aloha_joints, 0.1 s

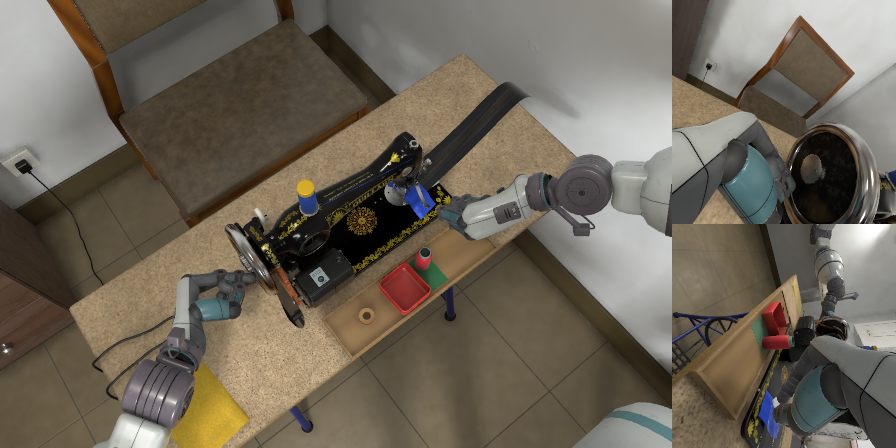R joints 63 97 -53 128 120 -15 -103, 588 -366 831, 71 1 -71, 2 100 3, 0, tips 21 46 153, 25 70 155, 9 55 92. L joints 75 53 -54 120 55 -37 100, 693 29 861, -1 -93 -38, -95 -11 29, 0, tips 30 -54 100, 28 -47 148, 8 -54 93. Torso joints 330. Base. Camera 324 61 1800, 35 -21 -91, -59 -81 -3
[1.307, 0.924, -0.946, 2.098, 0.954, -0.647, 1.753, 0.00, 0.030, -0.054, 0.100, 0.028, -0.047, 0.148, 0.008, -0.054, 0.093, 1.102, 1.697, -0.927, 2.234, 2.100, -0.261, -1.797, 0.00, 0.021, 0.046, 0.153, 0.025, 0.070, 0.155, 0.009, 0.055, 0.092, 0.330, 0.000, 0.000, 0.000]

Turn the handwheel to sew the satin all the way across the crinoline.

[1.309, 0.911, -0.950, 2.100, 0.938, -0.662, 1.761, 0.00, 0.030, -0.055, 0.099, 0.027, -0.052, 0.150, 0.008, -0.054, 0.093, 1.106, 1.697, -0.933, 2.232, 2.113, -0.261, -1.811, 0.00, 0.021, 0.046, 0.153, 0.025, 0.070, 0.155, 0.009, 0.055, 0.093, 0.330, 0.000, 0.000, 0.000]
